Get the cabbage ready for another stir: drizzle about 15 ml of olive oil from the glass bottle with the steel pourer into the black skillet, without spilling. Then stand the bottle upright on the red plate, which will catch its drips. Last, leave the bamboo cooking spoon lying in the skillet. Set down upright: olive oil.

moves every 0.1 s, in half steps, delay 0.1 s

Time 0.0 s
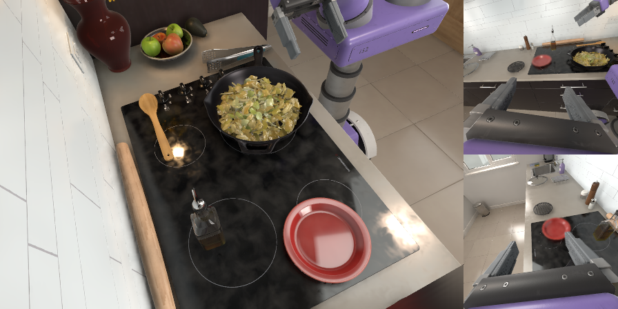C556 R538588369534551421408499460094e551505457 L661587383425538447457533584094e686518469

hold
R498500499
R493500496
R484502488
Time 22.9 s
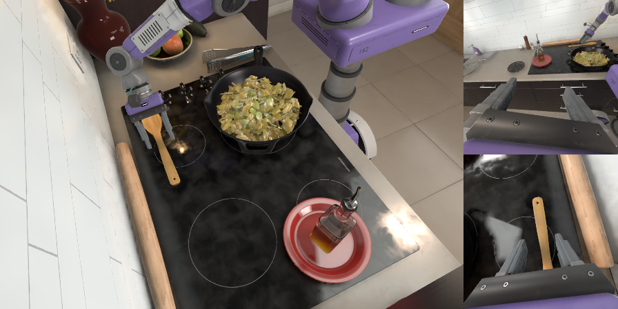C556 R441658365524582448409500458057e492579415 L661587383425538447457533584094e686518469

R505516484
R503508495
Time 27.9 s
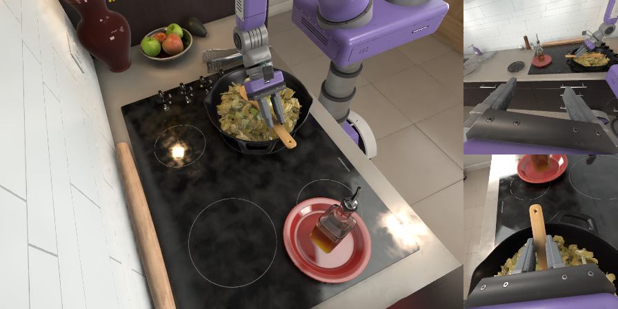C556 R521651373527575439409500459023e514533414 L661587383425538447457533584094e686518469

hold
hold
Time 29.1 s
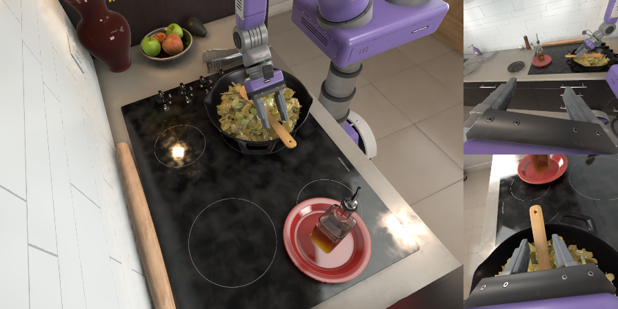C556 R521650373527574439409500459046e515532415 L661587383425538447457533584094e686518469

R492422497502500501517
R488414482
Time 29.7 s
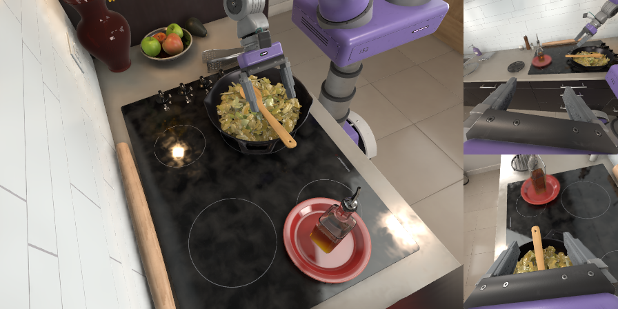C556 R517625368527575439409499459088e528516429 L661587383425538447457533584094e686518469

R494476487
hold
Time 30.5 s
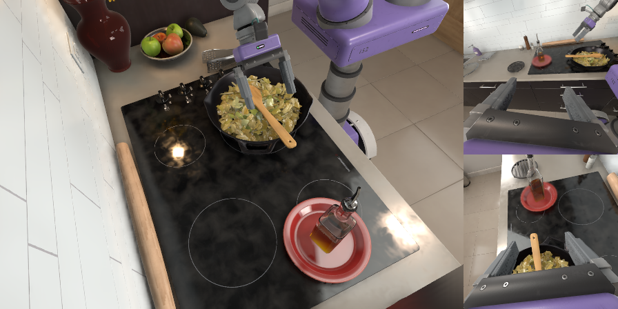C556 R516619365527575440409500459094e531514431 L661587383425538447457533584094e686518469

hold
hold
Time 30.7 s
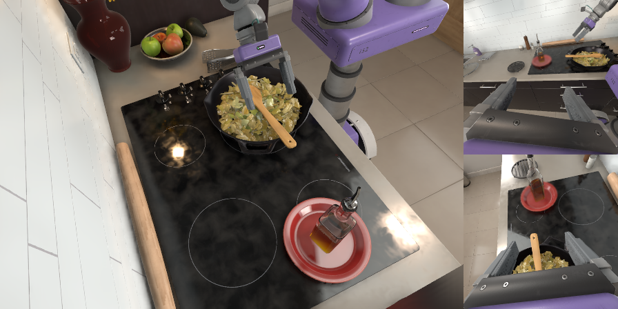C556 R516619365527575440409500459094e531514431 L661587383425538447457533584094e686518469

hold
hold
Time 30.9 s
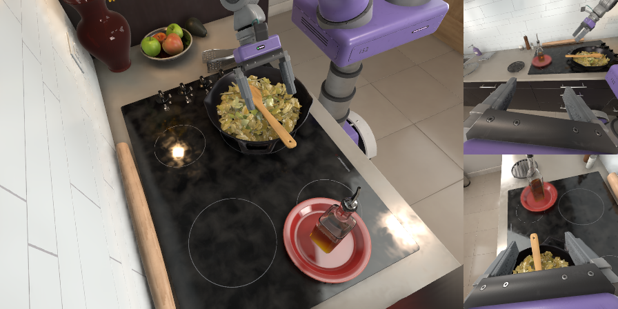C556 R516619365527575440409500459094e531514431 L661587383425538447457533584094e686518469

hold
hold
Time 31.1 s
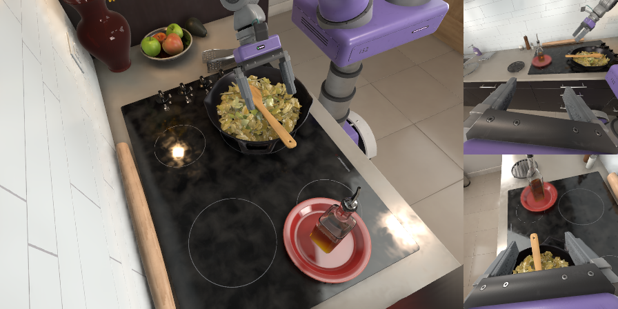C556 R516619365527575440409500459094e531514431 L661587383425538447457533584094e686518469

hold
hold
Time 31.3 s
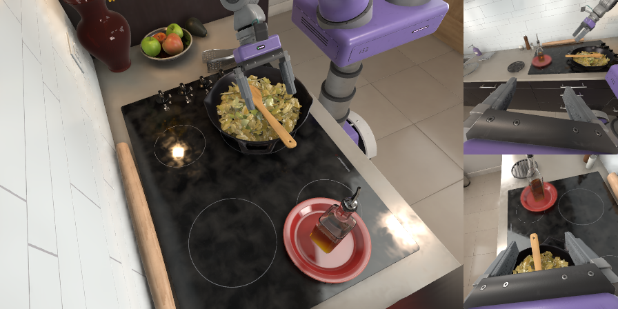C556 R516619365527575440409500459094e531514431 L661587383425538447457533584094e686518469

hold
hold
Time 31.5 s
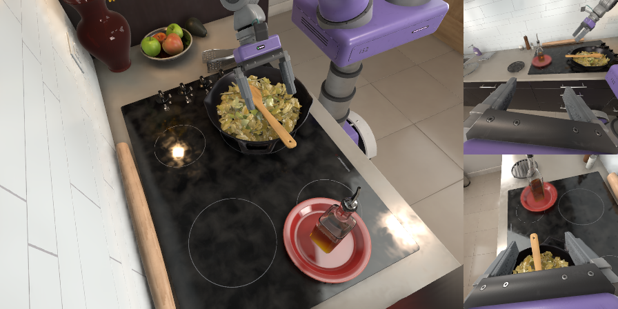C556 R516619365527575440409500459094e531514431 L661587383425538447457533584094e686518469

hold
hold
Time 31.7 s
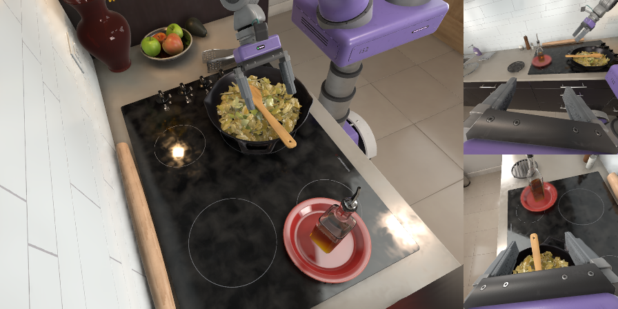C556 R516619365527575440409500459094e531514431 L661587383425538447457533584094e686518469

hold
hold
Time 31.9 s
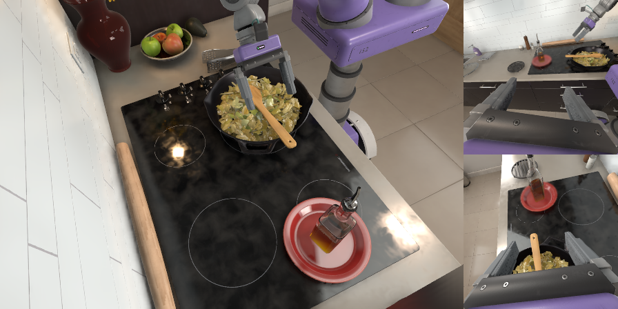C556 R516619365527575440409500459094e531514431 L661587383425538447457533584094e686518469

hold
hold
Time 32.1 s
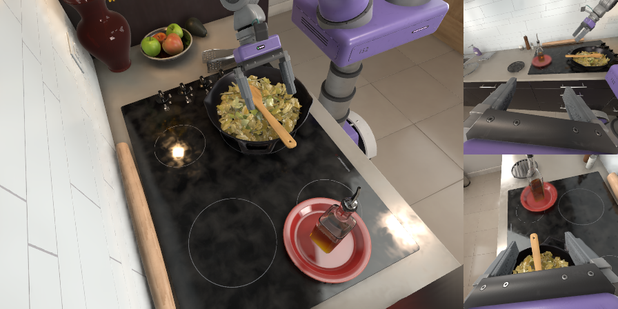C556 R516619365527575440409500459094e531514431 L661587383425538447457533584094e686518469

hold
hold
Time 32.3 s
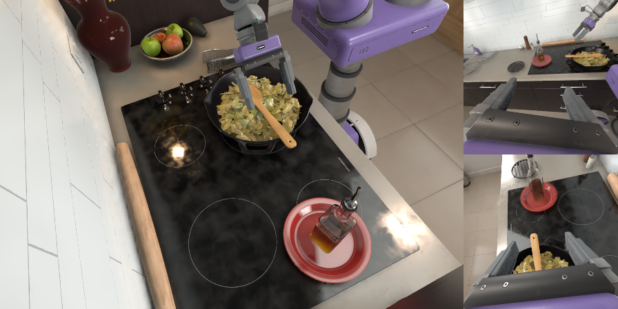C556 R516619365527575440409500459094e531514431 L661587383425538447457533584094e686518469

done
